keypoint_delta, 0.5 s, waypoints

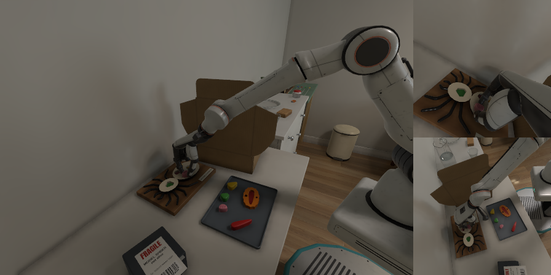R -105 489 640, -7 99 -14, -84 2 54, 8, tips 22 46 176, 22 86 178, 10 64 89, -14 60 80, -31 60 72. Camera 549, -2 46 89, 100 3 0

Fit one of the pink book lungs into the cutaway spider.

R500499499513501493488501510t500490500i499511500m500499507r500497506l500499505
